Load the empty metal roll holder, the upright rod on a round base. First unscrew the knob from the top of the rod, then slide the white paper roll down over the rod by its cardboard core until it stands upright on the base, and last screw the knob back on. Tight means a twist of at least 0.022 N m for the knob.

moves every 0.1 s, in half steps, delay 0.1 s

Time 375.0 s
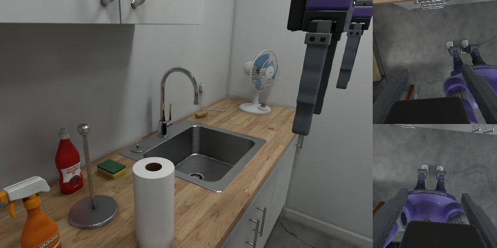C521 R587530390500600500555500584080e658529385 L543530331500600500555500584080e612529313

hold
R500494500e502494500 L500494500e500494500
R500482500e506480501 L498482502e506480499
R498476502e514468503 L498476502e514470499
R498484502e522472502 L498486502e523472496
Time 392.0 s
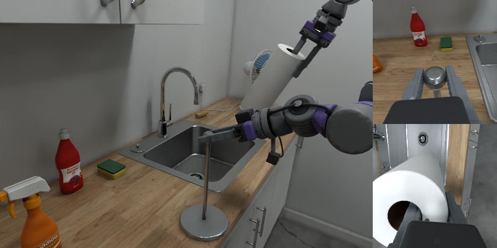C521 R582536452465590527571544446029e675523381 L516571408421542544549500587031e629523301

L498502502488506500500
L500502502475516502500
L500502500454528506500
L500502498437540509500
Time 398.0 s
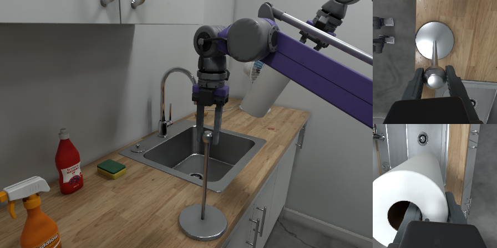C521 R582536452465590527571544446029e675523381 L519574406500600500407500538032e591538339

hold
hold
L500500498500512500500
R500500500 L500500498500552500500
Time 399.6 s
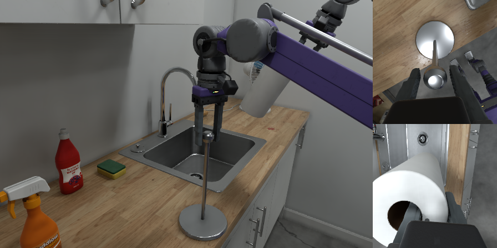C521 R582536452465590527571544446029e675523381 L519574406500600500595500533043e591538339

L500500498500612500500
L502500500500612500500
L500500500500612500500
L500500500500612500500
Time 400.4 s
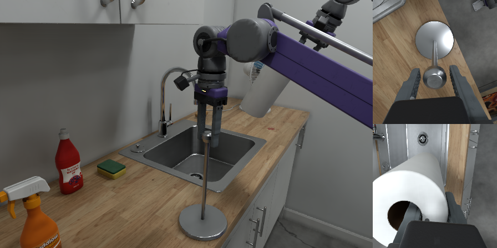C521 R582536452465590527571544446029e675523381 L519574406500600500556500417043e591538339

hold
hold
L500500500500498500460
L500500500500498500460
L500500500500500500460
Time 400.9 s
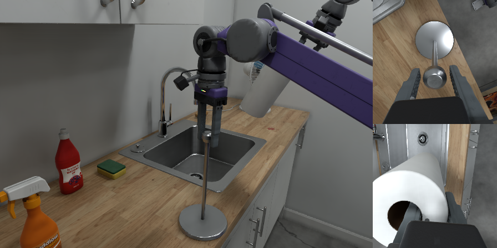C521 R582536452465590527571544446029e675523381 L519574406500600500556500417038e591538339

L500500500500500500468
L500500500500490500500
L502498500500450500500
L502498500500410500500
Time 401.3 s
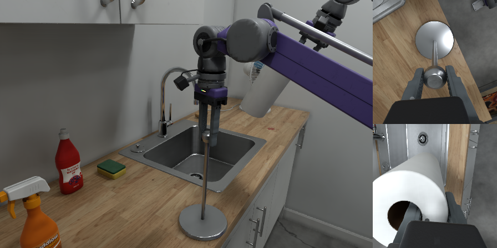C521 R582536452465590527571544446029e675523381 L519574406500600500562500421032e591538339

L502498500500392500500
L502498500500388500500
L502498500500388500500
L502498500500388500500
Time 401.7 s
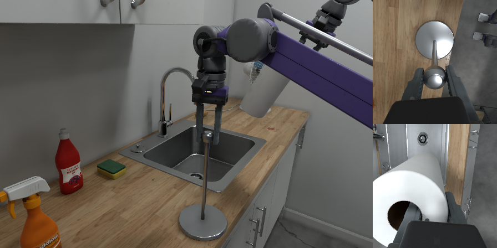C521 R582536452465590527571544446029e675523381 L519574406500600500599500489032e591538339

L502498500500390500500
L500498500500390500500
L500498500500388500500
L500498500500388500500
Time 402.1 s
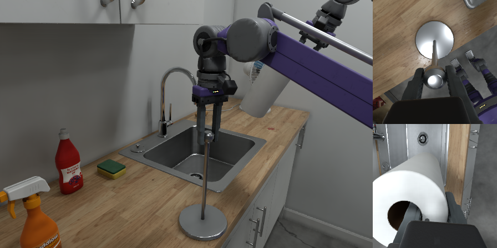C521 R582536452465590527571544446029e675523381 L519574406500600500575500566032e591538339

L500498500500388500500
L500498500500388500500
L500498500500388500500
L500498500500388500500
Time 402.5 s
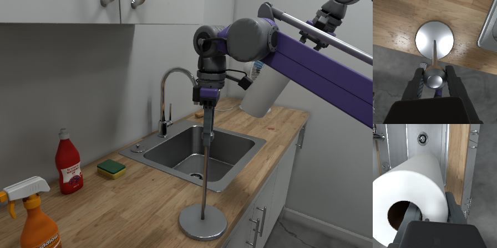C521 R582536452465590527571544446029e675523381 L519574406500600500502500600032e591538339

L500498500500388500500
L500498500500390500500
L500498498500390500500
L500498498500388500500
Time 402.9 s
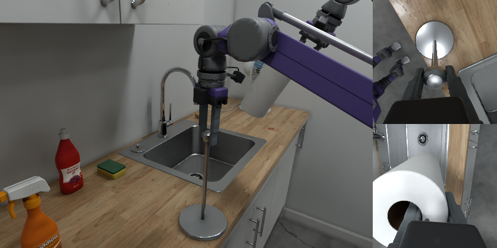C521 R582536452465590527571544446029e675523381 L519573406500600500428500569032e591538339

L500498498500388500500
L500498498500398500500
L500498498500438500500
hold
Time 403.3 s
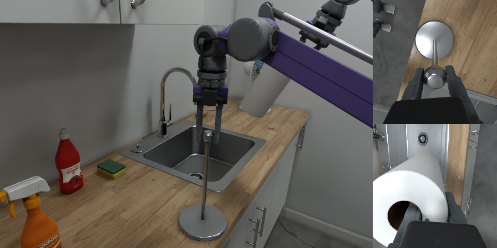C521 R582536453465590527571544446029e675523381 L519573406500600500400500500032e592538339

hold
L502498498500500500511
hold
hold
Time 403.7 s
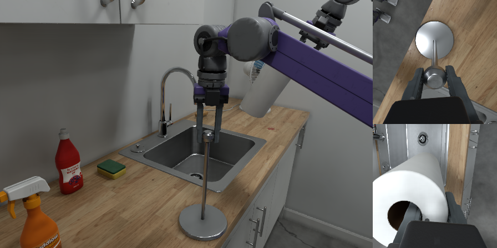C521 R582536453465590527571544446029e675523381 L519573406500600500400500497032e592538339

L500500500
hold
L500500502500528500500
L500500500500572500500
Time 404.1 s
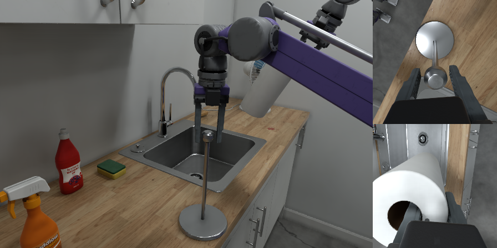C521 R582536452465590527571544446029e675523381 L519573406500600500400500499043e592538339

L500500500500600500500
L500500500498606500500
L500500500498608500500
L500500500500608500500
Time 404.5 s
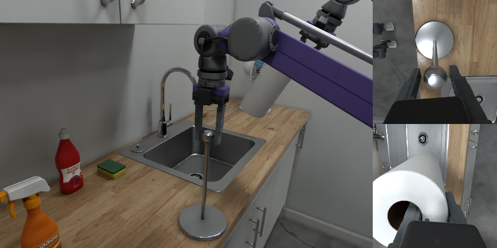C521 R582536452465590527571544446029e675523381 L519573406500600500424500565043e591538340

L500500500500608500500
L500500498500608500500
L500500500500608500500
L500500500500608500500
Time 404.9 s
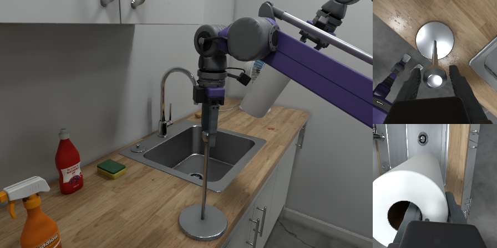C521 R582536452465590527571544446029e675523381 L519573406500600500495500600043e591538339

L500500500500610500500
L500500500500610500500
L500500500500608500500
L500500500500608500500
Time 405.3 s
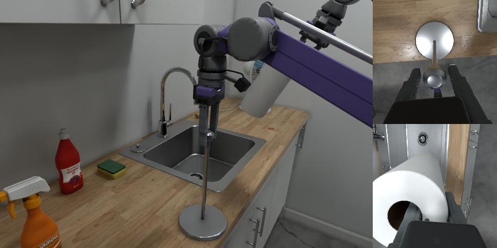C521 R582536452465590527571544446029e675523381 L519573406500600500569500573043e591538339

L500500500500608500500
L500500500500608500500
L500500498500608500500
L500500498500608502500
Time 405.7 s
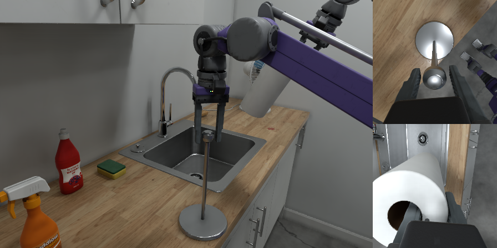C521 R582536452465590527571544446029e675523381 L519573406500600500600500501043e591538339

L500498500500580502500
L500498500500538500500
L500500500
L500502500500500500460
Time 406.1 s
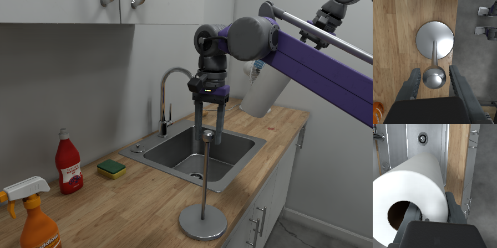C521 R582536452465590527571544446029e675523381 L519573406500600500589500455043e591538339

L500500500500498500460
L500500500500500500460
L500500500500500500464
hold
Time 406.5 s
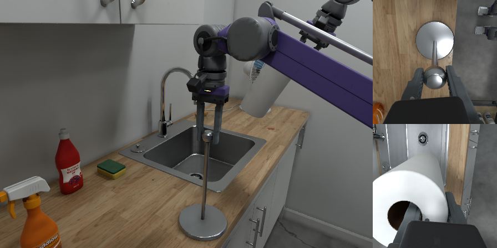C521 R582536452465590527571544446029e675523381 L519573406500600500590500455032e591538339

L502500500500470500500
L502500500500426500500
L502498500500398500500
L502498500500390500500
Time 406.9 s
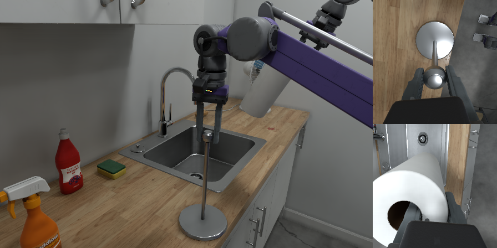C521 R582536452465590527571544446029e675523381 L519573406500600500599500490031e591538339

L502498500500388500500
L500498500500388500500
L500498500500388500500
L502498500500388500500
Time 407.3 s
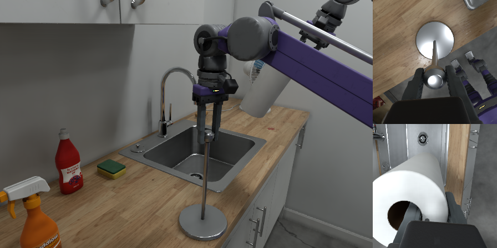C521 R582536452465590527571544446029e675523381 L519573406500600500575500566031e591538339

L502498500500390500500
L500498500500390500500
L500498500500388500500
L502498500500388500500
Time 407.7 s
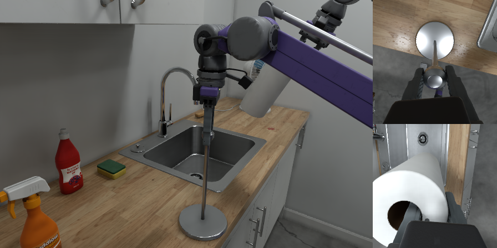C521 R582536452465590527571544446029e675523381 L519573406500600500502500600031e591538340

L502498500500388500500
L502498500500388500500
L502498500500388500500
L502498500500388500500
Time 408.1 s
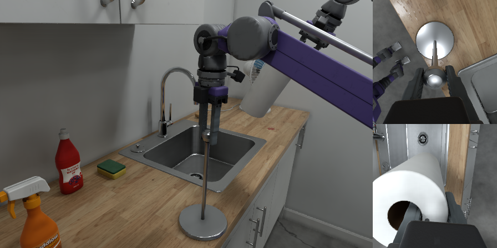C521 R582536452465590527571544446029e675523381 L519573406500600500427500568031e591538340

L500498500500390500500
L500498500500390500500
L502498500500388500500
L502498500500388500500
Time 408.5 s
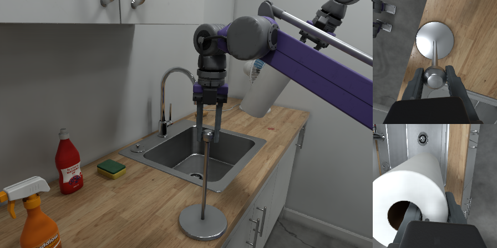C521 R582536452465590527571544446029e675523381 L519573406500600500400500493031e591539340

L500498500500418500500
L500498500500462500500
L500494500
L500488498
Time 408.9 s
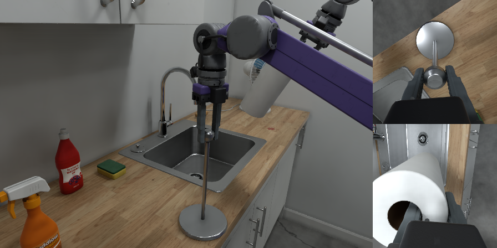C521 R582536452465590527571544446029e675523381 L519572406500600500415500447031e590539340

L500486498
L500486500
L500488500
hold
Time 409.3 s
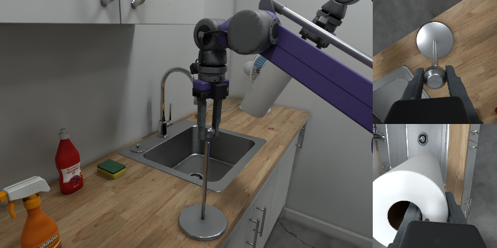C521 R582536452465590527571544446029e675523381 L519569406500600500415500448031e589540342

hold
R498498498 L500500498
R494498491500498500500 L496500491500498500500
R487496481500494500500 L491498480500494500500
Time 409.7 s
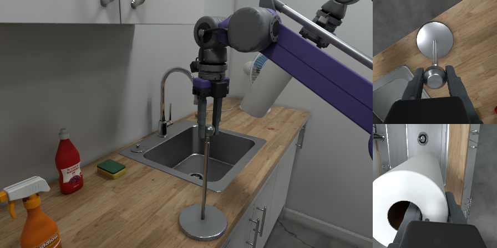C521 R582536452465590526572544446029e675523381 L519569405500600500415500447031e589540341

R474492463500488500500 L483496460502490500500
R461488446500484500500 L474494442500488500500
R450486430500480502500 L467492425500484500500
R441486420500476502500 L463490414500482500500
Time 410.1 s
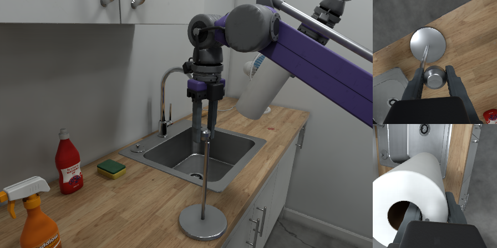C521 R574534441462590522577544454029e674523383 L514568394500600500420500439031e590537335

R440486416500474502500 L462490410500480500500
R440486416500474500500 L462490410500480500500
R442488416500476500500 L460492409498480502500
R443490420500478502500 L460492409498482502500
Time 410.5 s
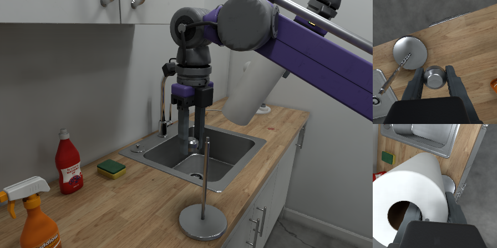C521 R561531423459590515585543469029e668523386 L505566374500600500430500428031e590534328

R447494425500480502500 L460490409500482500500
R450498428500480502500 L461490412500480500500
R455502435500484502500 L466492421498482500500
R463502448500488500500 L473494436498486500500
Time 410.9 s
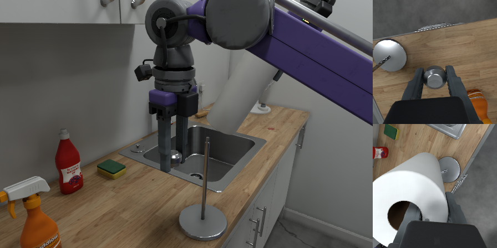C521 R550531407457590510588544482029e661524386 L497564355500600500441500419031e587535323

R474502465500490500500 L482496456500490500500
R486500479 L489496474500494502500
R494500491 L494498487
hold
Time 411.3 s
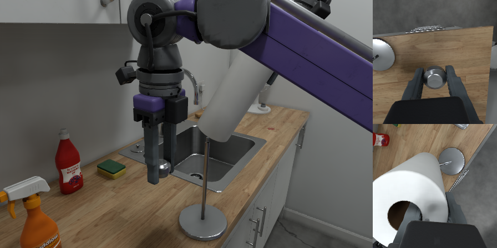C521 R547531402457590508589544486029e657525386 L494563349500600500445500416031e586535321

L500500500
hold
hold
R498504500500498500500
R494510501
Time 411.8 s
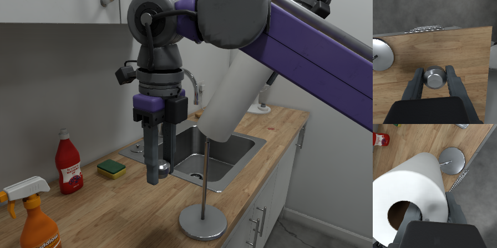C521 R546532402457590507589544486029e657525386 L494563348500600500445500416031e586535321

R487520504498500498500
R481530505499500496500
R475538504499500494500
R473544503498500489500
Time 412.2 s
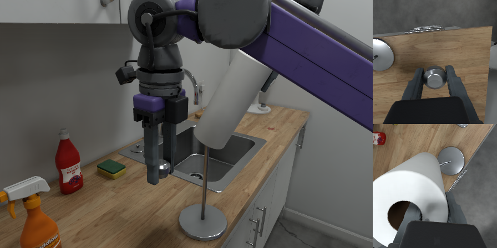C521 R542538403460591506590541486029e655525387 L494563349500600500445500417031e586535321

R471546505497500485500
R466544506497500481500
R464546506498500479500
R467550504496500477500 L500500500500500498500
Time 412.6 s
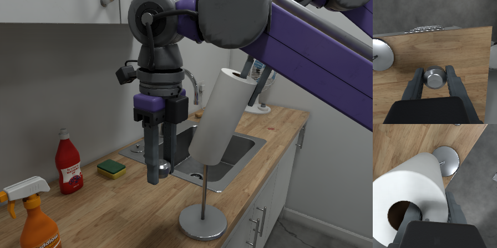C521 R536548404473596505595527485029e642530388 L494563349499600500445500417031e586535321

R471554505496500479500
R477558504497500483500 L500500500
R483560503498500487500
R489562502498500489500
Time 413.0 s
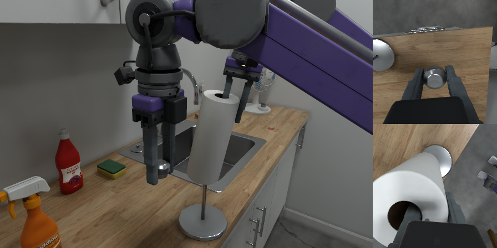C521 R530561404487599502598513484029e631536390 L494563349500600500445500417031e585536321

R491564502498500489500
R491566502498500489500
R494566501500500490500
R498566500499500492500
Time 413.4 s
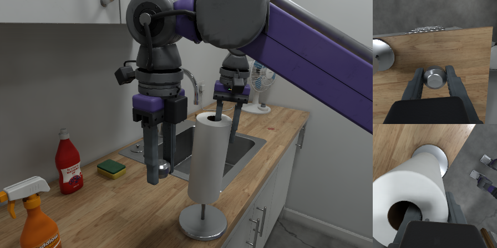C521 R529575405495600501599505484029e631536390 L494563349500600500445500416031e585536321

R500564498499500494500
R502562500499500494500
R502554500
R500542500
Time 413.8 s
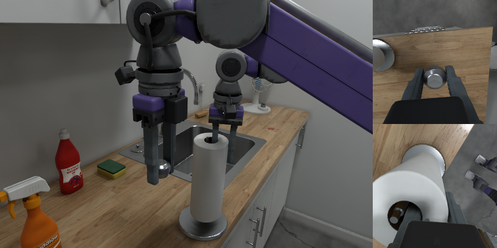C521 R529589405500600500599500484029e631536390 L494563349500600500445500417031e585536321

R500530500
R500520500
R500510500
R500506500
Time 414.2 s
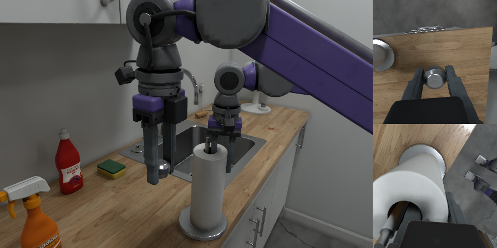C521 R529594405499600500599501484029e632536390 L494563349500600500445500417031e585536321

hold
hold
hold
R500500500
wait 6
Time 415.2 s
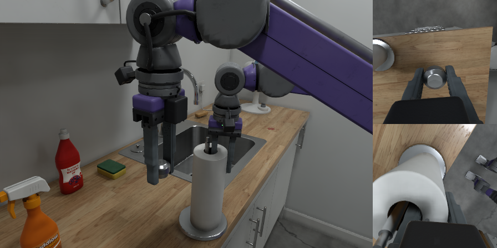C521 R529594405499600500599501484029e632535390 L494563349500600500445500417031e585536321

hold
R500500500500500500507
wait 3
R500498500
R500492500
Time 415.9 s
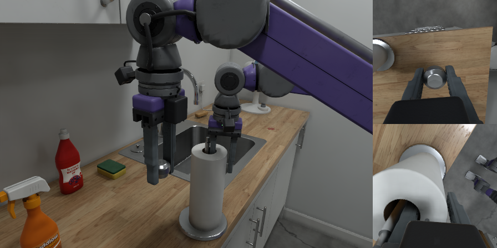C521 R529594405499600500599501484036e632535390 L494563349500600500445500417031e585536321

R500480500
R500460500500500498500
R500444500
R500434498
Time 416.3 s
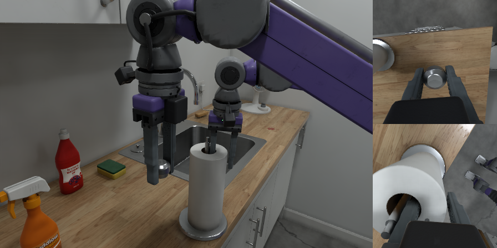C521 R529587405500600500599500484036e630537390 L494563349500600500445500417031e585536321

R506434499 L502500502
R525438498 L504500509500502500500
R544444502500500500505 L511500520500504500500
R566456516 L519502538500508500500
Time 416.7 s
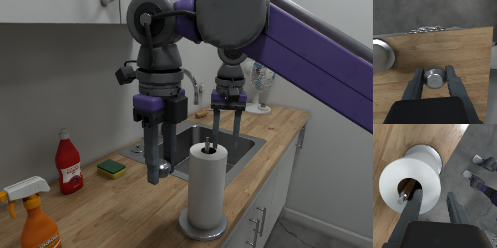C521 R532574404500600500599500484036e632536390 L495563350500600500444500417031e586535322

R579468533500500500513 L528504556500512500500
R585478548 L536504572500516500500
R585484560500500500507 L540504583500518500500
R583486566 L543504587500520500500
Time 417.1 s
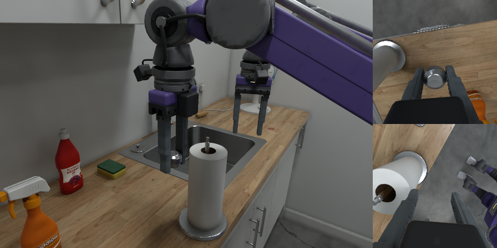C521 R549567412500600500599500484055e648528390 L501564363500600500436500423031e590534325

R583484566500500500507 L543506587502520500500
R583484566 L543506587502520500500
R583484566500500498508 L543504585500520500500
R583484566 L543504587500520500500
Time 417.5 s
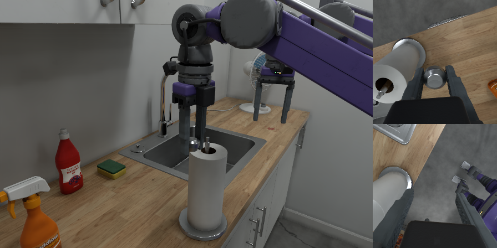C521 R567564427499600500599501484069e661524389 L511565382500600500425500433031e592534331

R582484564500500500507 L539506585502520498500
R580486563 L535506574502518498500
R573488556 L530504558500514500500
R553490542 L521502540500508500500
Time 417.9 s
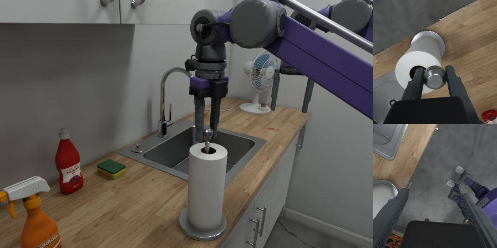C521 R584561441499600499599501484078e668523386 L519566399500600500417500444031e592537337

R534494527 L512502525500506500500
R514498511
R504498503 L500500502
hold
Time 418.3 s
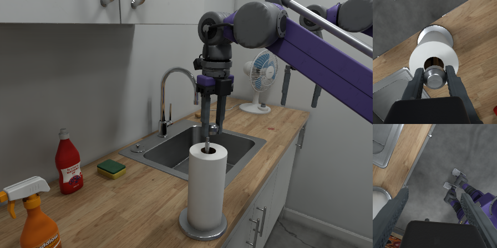C521 R591559446499600500599501484078e669523385 L521567403500600500415500448031e591538339

hold
L497500504
L492504509
L490508512
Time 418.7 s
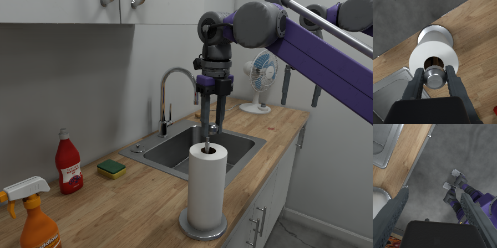C521 R591559446500600500599500484078e669523385 L521567404500600500415500448031e590539340

L491512515
L496514509
L500516502
L500516498
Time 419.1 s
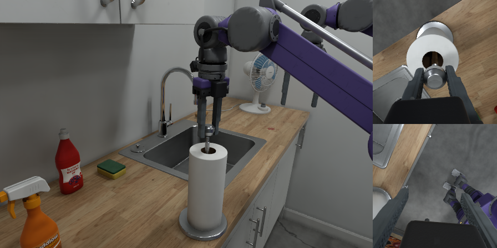C521 R591559446500600500599500484078e669523385 L519570406500600500415500448031e590540341

L500516500
L500512502
L500508500
L500504500
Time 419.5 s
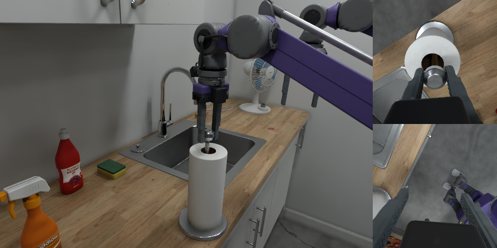C521 R591559446500600500599500484078e669523385 L519573406500600500415500448031e591538340

L500502500
hold
hold
L500502500500546500500
L500502500500592500500
